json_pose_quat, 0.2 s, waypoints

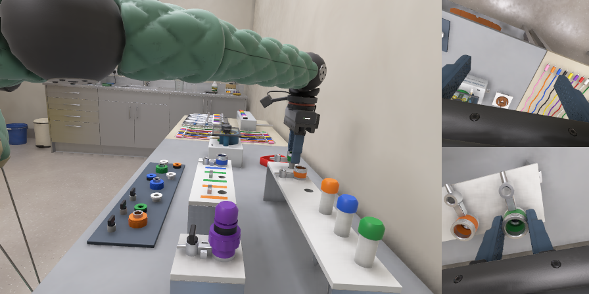R 985 -160 146, 0 0 -100, 13 99 0, 29. L 557 416 369, 0 0 -100, 0 100 0, 110. Base. Camera 701 -782 335, 15 95 -26, 99 -13 7
{"right": {"position": [0.985, -0.160, 0.146], "rotation": [0.002, -0.067, -0.998, 0.001], "gripper": 0.029}, "left": {"position": [0.557, 0.416, 0.369], "rotation": [0.001, 0.000, -1.000, 0.000], "gripper": 0.110}, "base": [0.000, 0.000, 0.000]}

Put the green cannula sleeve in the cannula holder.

{"right": {"position": [0.984, -0.160, 0.194], "gripper": 0.000}, "left": {"rotation": [0.000, 0.000, -1.000, 0.000]}}
